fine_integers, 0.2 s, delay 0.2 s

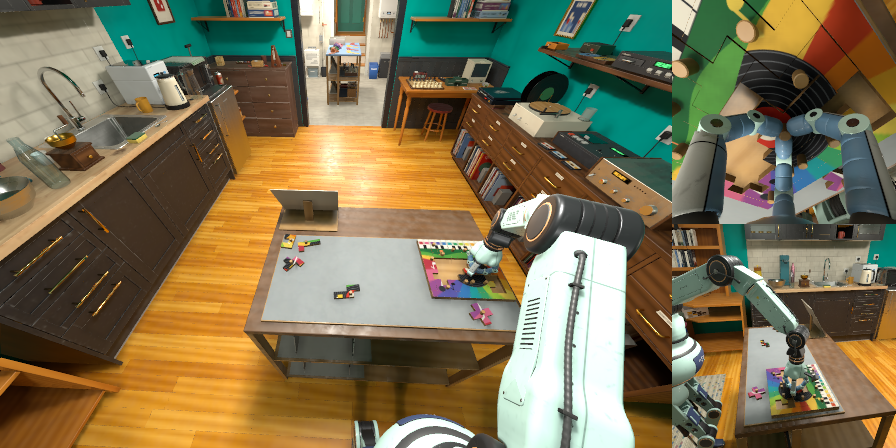R 526 -292 833, -3 0 -100, -99 -16 3, 7, tips 0 -10 132, 11 6 131, -10 5 132. Base. Camera 50 213 1563, 70 2 -72, 3 -100 0
52568,-29213,83260,23763,-20189,-341,661,0,-1049,13156,1069,594,13146,-982,536,13176,0,0,0

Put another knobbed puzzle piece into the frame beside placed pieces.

52581,-29182,83070,23765,-20195,-322,0,0,-549,12856,269,194,12645,-183,35,12676,3,-15,0
